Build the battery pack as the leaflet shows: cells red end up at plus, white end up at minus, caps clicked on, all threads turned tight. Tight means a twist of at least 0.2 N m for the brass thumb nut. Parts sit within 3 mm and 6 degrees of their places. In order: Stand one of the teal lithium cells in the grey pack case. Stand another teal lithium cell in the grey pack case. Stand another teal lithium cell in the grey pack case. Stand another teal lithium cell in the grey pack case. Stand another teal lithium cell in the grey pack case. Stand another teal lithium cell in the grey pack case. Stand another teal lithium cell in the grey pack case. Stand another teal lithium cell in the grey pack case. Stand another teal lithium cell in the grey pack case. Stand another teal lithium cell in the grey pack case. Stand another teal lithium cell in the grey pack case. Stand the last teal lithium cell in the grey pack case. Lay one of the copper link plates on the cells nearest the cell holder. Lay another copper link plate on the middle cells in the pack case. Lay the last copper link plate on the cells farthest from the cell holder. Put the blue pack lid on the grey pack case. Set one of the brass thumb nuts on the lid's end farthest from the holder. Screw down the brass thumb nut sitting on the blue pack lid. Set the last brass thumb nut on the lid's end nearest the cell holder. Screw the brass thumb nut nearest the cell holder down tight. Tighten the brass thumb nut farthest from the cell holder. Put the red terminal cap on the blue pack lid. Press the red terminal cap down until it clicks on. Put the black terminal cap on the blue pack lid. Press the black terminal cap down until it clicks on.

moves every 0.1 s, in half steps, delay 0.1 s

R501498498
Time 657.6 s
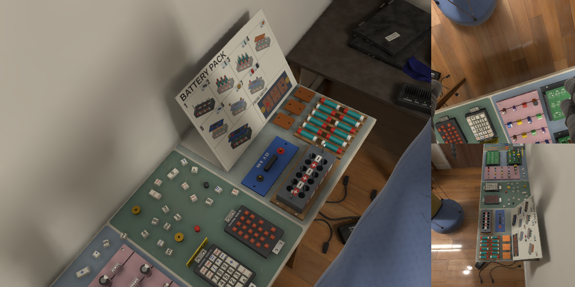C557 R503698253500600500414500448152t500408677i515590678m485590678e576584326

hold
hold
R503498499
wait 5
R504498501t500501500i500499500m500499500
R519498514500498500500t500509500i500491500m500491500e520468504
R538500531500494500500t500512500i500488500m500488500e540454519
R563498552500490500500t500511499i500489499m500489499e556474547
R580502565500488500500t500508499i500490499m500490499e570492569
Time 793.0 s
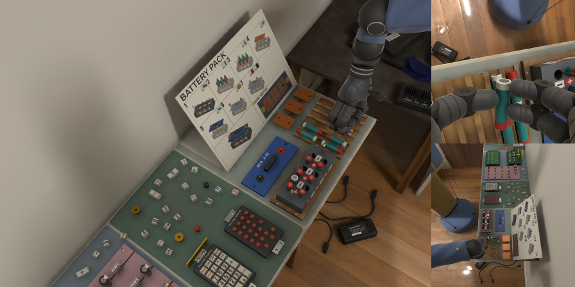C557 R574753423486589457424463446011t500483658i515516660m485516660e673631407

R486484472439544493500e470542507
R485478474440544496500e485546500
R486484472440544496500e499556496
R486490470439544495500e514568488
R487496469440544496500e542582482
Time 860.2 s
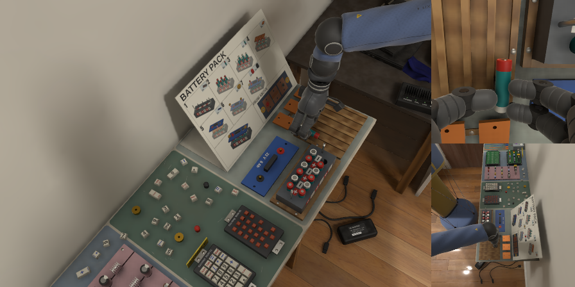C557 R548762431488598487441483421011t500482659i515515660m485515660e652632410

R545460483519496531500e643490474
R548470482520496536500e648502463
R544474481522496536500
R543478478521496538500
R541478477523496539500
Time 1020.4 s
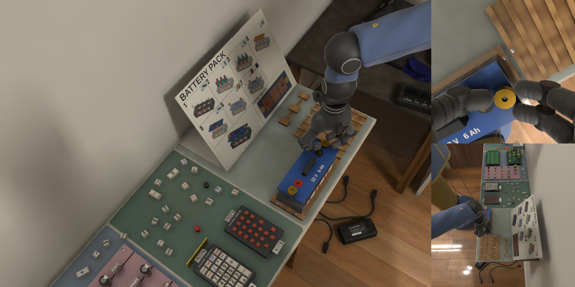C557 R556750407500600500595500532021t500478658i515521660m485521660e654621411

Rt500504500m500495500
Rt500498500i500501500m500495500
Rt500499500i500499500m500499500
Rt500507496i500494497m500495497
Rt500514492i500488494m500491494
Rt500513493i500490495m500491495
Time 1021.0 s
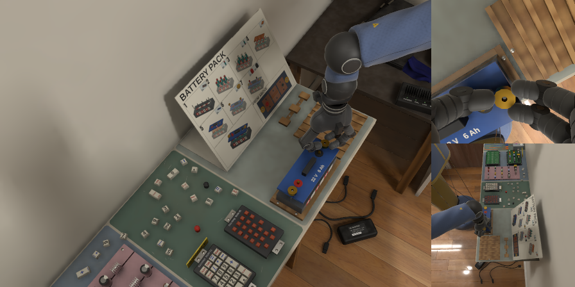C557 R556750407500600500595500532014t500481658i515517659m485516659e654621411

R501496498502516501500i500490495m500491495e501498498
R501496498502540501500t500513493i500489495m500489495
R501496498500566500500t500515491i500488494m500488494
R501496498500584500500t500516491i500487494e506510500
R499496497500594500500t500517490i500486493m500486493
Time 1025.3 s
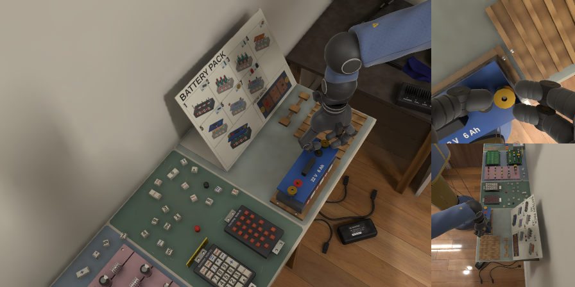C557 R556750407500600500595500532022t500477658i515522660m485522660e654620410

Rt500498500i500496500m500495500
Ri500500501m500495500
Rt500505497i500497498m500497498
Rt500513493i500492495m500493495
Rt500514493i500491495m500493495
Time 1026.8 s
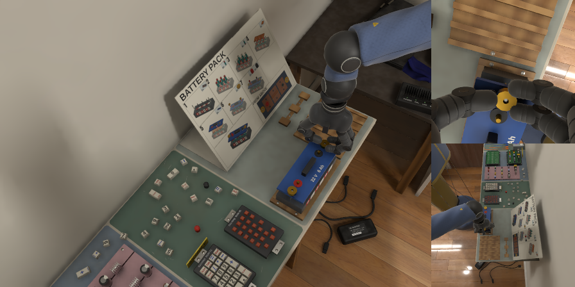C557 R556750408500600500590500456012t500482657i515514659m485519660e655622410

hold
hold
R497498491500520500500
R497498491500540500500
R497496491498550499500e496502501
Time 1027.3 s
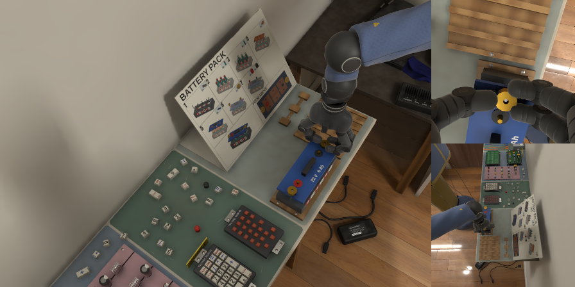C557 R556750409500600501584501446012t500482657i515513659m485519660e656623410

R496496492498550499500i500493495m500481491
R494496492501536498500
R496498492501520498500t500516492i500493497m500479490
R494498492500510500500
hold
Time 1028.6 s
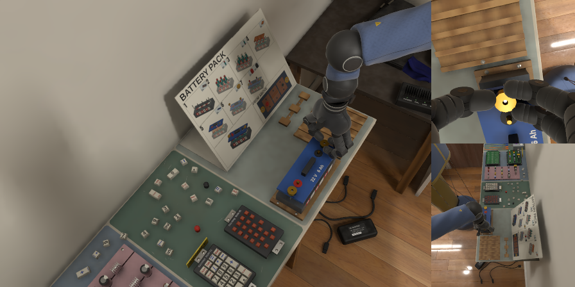C557 R557750409499600500563500422014t500479658i515510656m485522660e656624410

Rt500497501i500515504
Ri500516505m500501500
Ri500515505m500498500
R495492490i500515505
R495472490i500509504
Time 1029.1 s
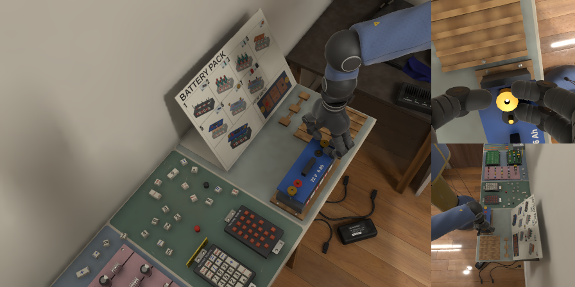C557 R556750408500600500563500422026t500476659i515525660m485524660e655623410

R495452490501498498500i500497500
R485452476501490498500i500493499
R470466457500482500500e475480507
R455482437500472500500e454482513
R442494425500466500500e436490517
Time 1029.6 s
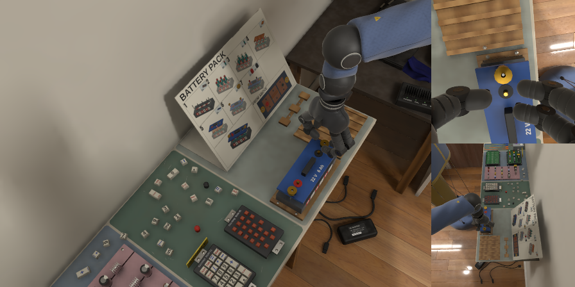C557 R552741403500600500568500427026t500476659i515524661m485523660e653619411

R437502415500464500500e421496519
R438502413500464500500e417496517
R440500418498466499500e414498514
R448502427498468499500e421502510
R460508441500474500500e439506508
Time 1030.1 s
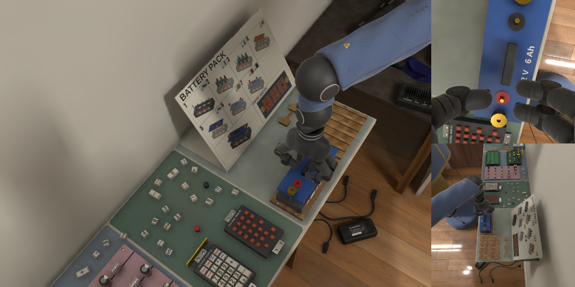C557 R536741381500600501588500453025t500476659i515523661m485523660e629616416

R470514455499482502500e457512503
R483520474499490502500
R495524490
R499514497
hold
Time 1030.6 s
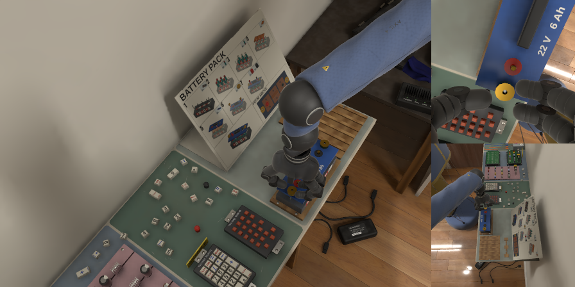C557 R529747372500600501594500467025t500476659i515523661m485523660e616619417

R499498497500500500500
hold
hold
hold
hold
R503498497
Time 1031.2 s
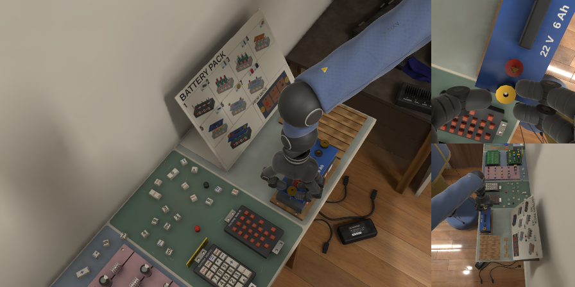C557 R529747372500600500594500467025t500476659i515523661m485523660e616619417

hold
hold
hold
R499506497
R499514496
R499514496
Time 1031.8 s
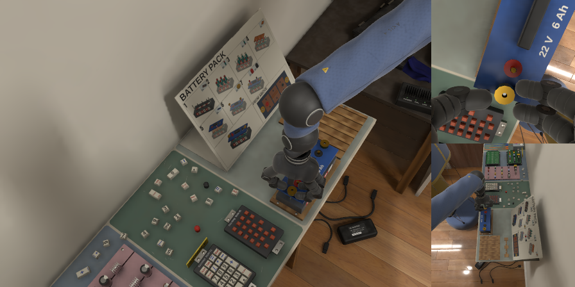C557 R529748372500600500594500467025t500476659i515523661m485523660e616620417

R499510496
R499506496
hold
hold
Rt500503500i500495500m500496500
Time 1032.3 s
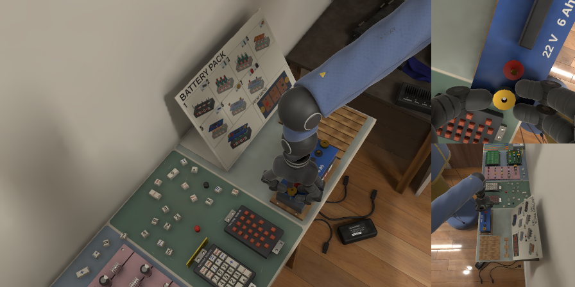C557 R529751372500600500594500467025t500476659i515523660m485523660e616622417

Rt500504500m500495500
Ri500495500m500495500
Rt500498500i500495500m500495500
Ri500499500m500495500
Rm500495500
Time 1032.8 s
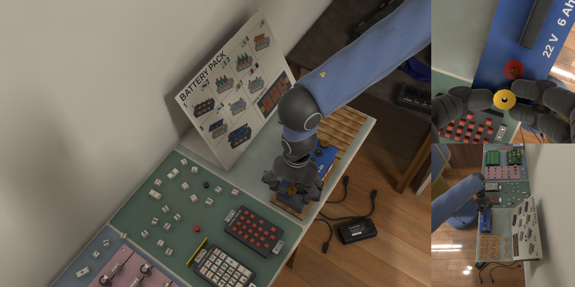C557 R529751371500600500594500467018t500476659i515518661m485515661e616622417

Rt500501499i500499499m500499499
Rt500509497i500493497m500495497
Rt500515493i500487494m500490494
Rt500519489i500484491m500486491
R499496497500504500500t500517490i500484491m500487492
R501496498500524500500t500517490i500483491m500487493
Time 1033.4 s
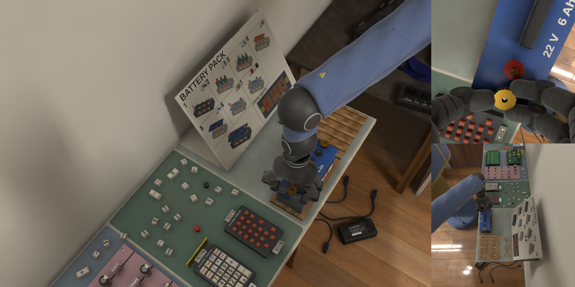C557 R529751372500600500594500466012t500480657i515517660m485512658e616622417

R501496498500550500500m500488494e508504501
R501496498500572500500
R499496497500588500500t500515492i500486493m500490495
R499496497500594500500t500512494i500489495m500492497e510510501
R499496497500594500500t500514493i500489495m500489496
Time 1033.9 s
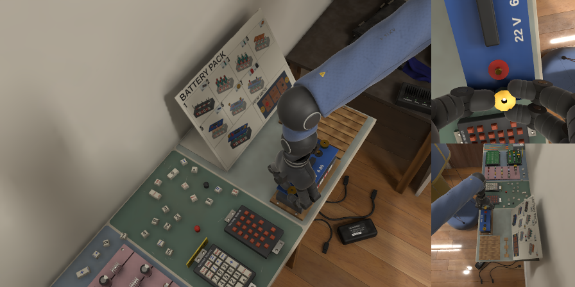C557 R529751372500600500550500414011t500480658i515514659m485513659e617624417

R499496497500580500500t500516491i500487493m500487494
R499496497500558500500t500517490i500486492m500486492e506504500
R499496497500538500500
R499496497500522500500
R499496497500512500500i500487493
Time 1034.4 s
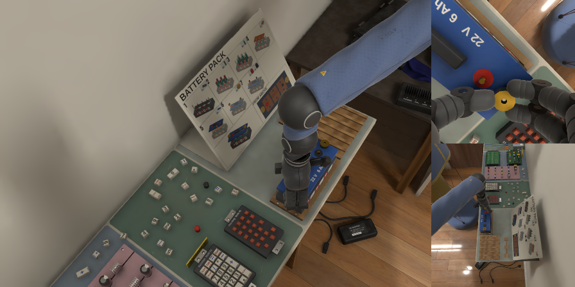C557 R530751372500600500505500400010t500481658i515513659m485513659e617625418

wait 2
Rt500512494i500492496m500490496
Rt500503499i500498499m500497499
Rt500499500i500501500m500501500
Rt500498500i500502500m500502500
Rt500497499i500503499m500503499
Rt500495500i500507500m500506500
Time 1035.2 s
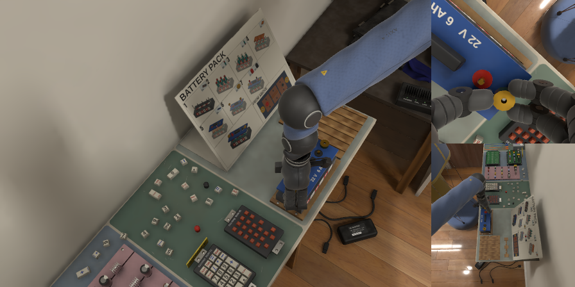C557 R530751372500600500502500400016t500478658i515516660m485516659e618625417

Rt500495500i500508499m500507500
Rt500499501i500507500
Rt500502500i500503500
Ri500500501
R501498496500496500500t500501500
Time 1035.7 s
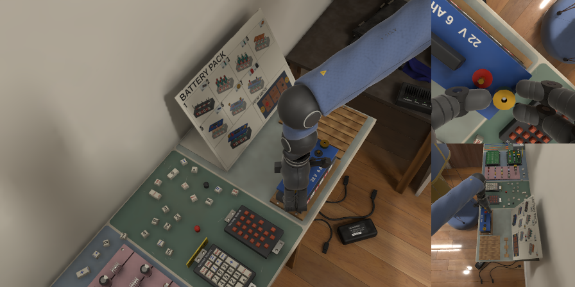C557 R529751372500600500501500400025t500476658i515524660m485523660e618625418

R501496496500480500500i500499500
R499496497502460501500
R499498497502438501500
R499498496501422498500e500494500
R499498496501416498500
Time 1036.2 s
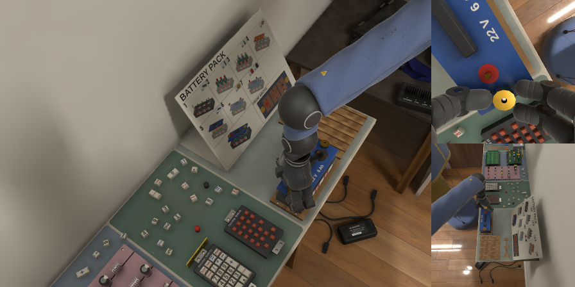C557 R530751372500600500545500411025t500476658i515523660m485523660e617624417

R497496495500414500500e498488499
R497496495500418500500
R499498496500428500500
R501500496500446500500
R501496498502466501500
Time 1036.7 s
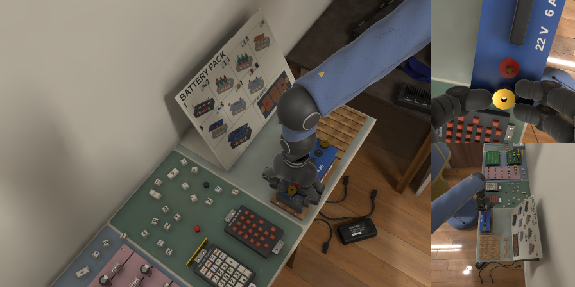C557 R529751371500600500590499457025t500476658i515523660m485523660e615622417

R499496497502486501500
hold
R499498497500500500500
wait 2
R501496496t500505500i500495500m500496500
hold
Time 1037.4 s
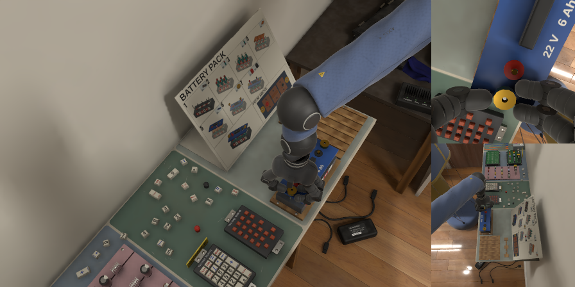C557 R529751372500600500594500467025t500476658i515523660m485523660e615622417

Ri500495500m500496500
Rt500498500i500499500m500496501
Rm500496501
Rm500495500
Rm500495500
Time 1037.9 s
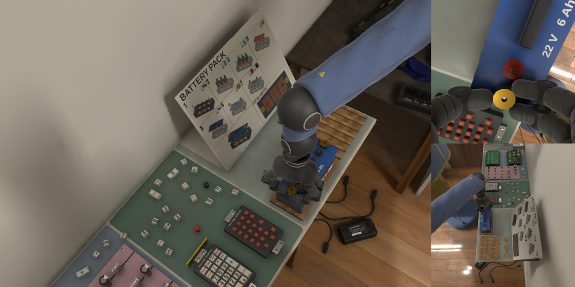C557 R529750372500600500594500467019t500476659i515519660m485517660e616622417

R499498497m500498500
Rt500506498i500496498m500497498
Rt500510495i500493497m500494496
R499498497500508500500t500510495i500493497
R499498497500530500500t500510495i500491496m500492496e508504501
R499496497500554500500t500511494i500490495m500492496
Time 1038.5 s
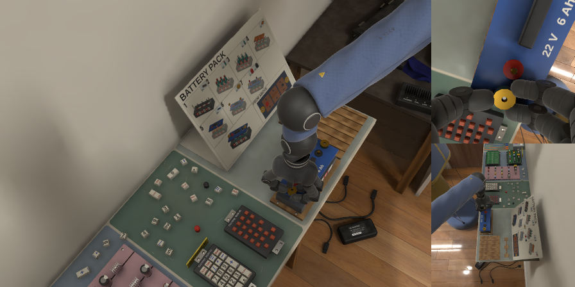C557 R529751372500600500592500462013t500479658i515518660m485513659e615622417

R499496497500572500500t500511494i500490495e510508501
R499496497500578500500t500512494
R497496497500568500500t500513493i500491495m500490495
R497496497500552500500t500515492i500490495m500487494e508508501
R497496495500534500500t500516491i500489494m500486493
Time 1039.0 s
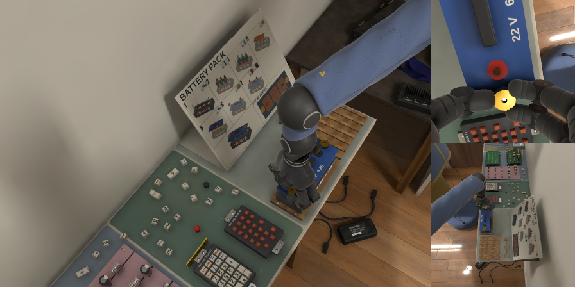C557 R529751372500600500557500418011t500481657i515515659m485514659e616624417

R497496495500520500500
hold
hold
R497496495502520501500
R497496497502540501500e502500501
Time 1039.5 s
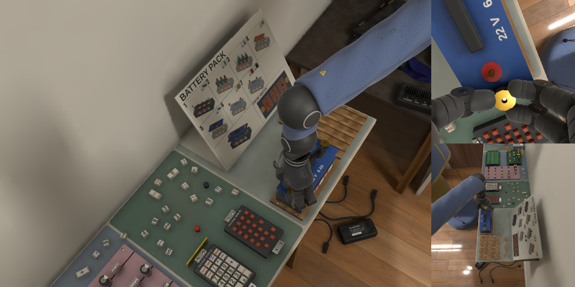C557 R529751372500600500541500409011t500481657i515514659m485514659e617625417

R499496497500550500500
R499496497500550500500
R499496496500538500500
R499496496500522500500
hold
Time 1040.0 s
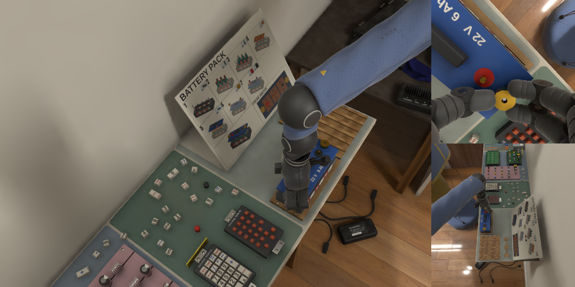C557 R529751372500600500506500400011t500481658i515514659m485514659e618625418

hold
Rt500512493i500492495m500489494
Rt500504498i500497499m500496499
Rt500499500i500501500m500501500
Rt500498500i500502500m500502500
Rt500497500i500504500m500503500
R499498497501502498500t500497500i500504500m500504500
